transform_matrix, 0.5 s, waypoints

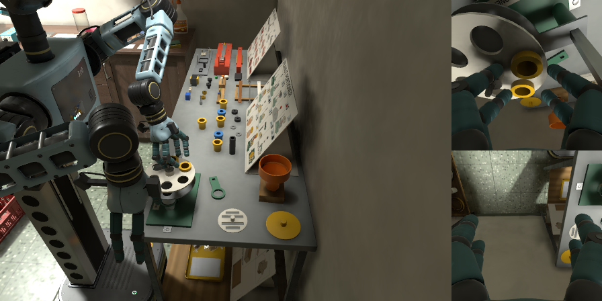R 404 -401 1147, 0 0 -100, 0 100 0, 112, tips 19 -66 131, 19 66 131, -19 66 131, -19 -66 131. L 396 -59 1017, 32 -13 -94, 38 92 1, 51, tips 19 32 131, 19 -36 131, -19 -27 130, -19 27 130. Base. Camera 588 -749 1631, -5 77 -64, 100 6 0
right matrix: -1.000 0.003 0.000 0.404 0.003 1.000 0.001 -0.401 0.000 0.001 -1.000 1.147; gripper: 0.112; thumb: 0.019 -0.066 0.131; index: 0.019 0.066 0.131; middle: -0.019 0.066 0.131; ring: -0.019 -0.066 0.131
left matrix: -0.865 0.385 0.322 0.396 0.362 0.923 -0.129 -0.059 -0.347 0.005 -0.938 1.017; gripper: 0.051; thumb: 0.019 0.032 0.131; index: 0.019 -0.036 0.131; middle: -0.019 -0.027 0.130; ring: -0.019 0.027 0.130
base: 0.000 0.000 0.000

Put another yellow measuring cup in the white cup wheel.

left matrix: -0.762 0.586 0.277 0.415 0.550 0.810 -0.202 -0.016 -0.342 -0.001 -0.940 1.089; gripper: 0.049; index: 0.019 -0.031 0.131; middle: -0.019 -0.031 0.131; ring: -0.019 0.031 0.131
